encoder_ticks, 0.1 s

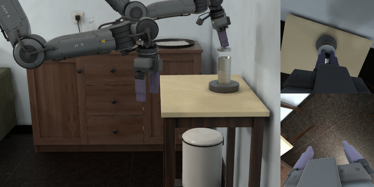R joints 14 -8 -28 88 0 -104 29, 464 -10 148, 0 0 -100, 0 -100 0, 94. L joints 33 20 34 65 9 -87 -19, 552 642 213, 24 13 -96, 48 -88 0, 16. Torso joints 572. Base. Camera 990 -1179 517, -41 87 -28, 91 42 -2
2213,1958,1729,3044,2044,865,2382,94,2419,2278,2430,2785,2147,1060,1834,16,572,0,0,2048

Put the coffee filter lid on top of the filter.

2213,1957,1729,3044,2044,865,2382,94,2425,2277,2433,2752,2144,1093,1834,7,572,0,0,2048
